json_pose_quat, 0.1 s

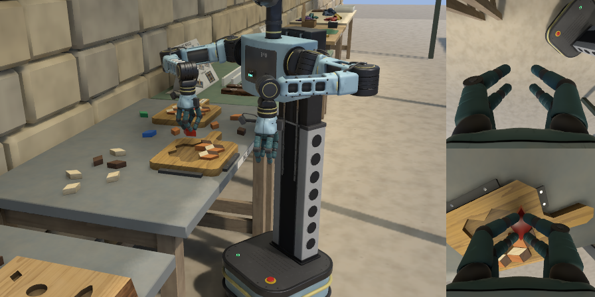R 403 -75 92, -1 -1 -100, -96 -28 1, 4, tips 19 -9 130, 19 11 130, -19 13 130, -19 -11 130. L 394 389 115, 0 0 -100, -81 -59 0, 31, tips 18 24 131, 19 -24 131, -19 -24 131, -19 24 131. Base. Camera 1291 1486 672, -52 -78 -35, -83 56 -1
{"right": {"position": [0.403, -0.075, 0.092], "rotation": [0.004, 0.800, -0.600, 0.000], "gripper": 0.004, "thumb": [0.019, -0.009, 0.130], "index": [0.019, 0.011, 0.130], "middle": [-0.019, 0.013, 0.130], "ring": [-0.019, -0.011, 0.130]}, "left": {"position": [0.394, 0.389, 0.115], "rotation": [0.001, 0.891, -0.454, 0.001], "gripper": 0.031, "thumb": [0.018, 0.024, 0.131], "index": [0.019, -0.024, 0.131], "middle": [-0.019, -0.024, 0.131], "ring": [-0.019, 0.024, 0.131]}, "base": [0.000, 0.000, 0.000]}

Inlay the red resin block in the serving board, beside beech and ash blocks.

{"right": {"position": [0.413, -0.006, 0.087], "rotation": [-0.001, 0.772, -0.636, -0.001], "gripper": 0.000, "thumb": [0.018, 0.000, 0.125], "index": [0.019, -0.004, 0.122], "middle": [-0.019, -0.003, 0.123], "ring": [-0.019, 0.004, 0.122]}, "left": {"position": [0.394, 0.390, 0.115], "thumb": [0.018, 0.023, 0.131]}}
